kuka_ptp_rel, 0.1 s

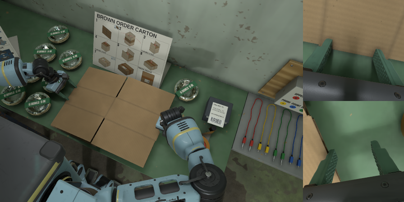R joints 104 61 -123 106 -98 61 46, 399 -365 66, -2 -1 -100, 0 -100 1, 58. L joints 52 50 -65 101 -104 64 -49, 407 208 20, 0 -40 -92, -100 0 0, 70. Torso joints 501. Base. Camera 121 -407 1054, 37 17 -91, 41 -91 0

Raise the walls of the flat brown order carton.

R: PTP_REL {A1 1.73, A2 1.08, A3 0.92, A4 1.34, A5 0.99, A6 2.27, A7 -0.25}
R: GRIP(60.1)
L: PTP_REL {A1 0.02, A2 -0.13, A3 -0.06, A4 0.21, A5 -0.24, A6 0.05, A7 0.37}
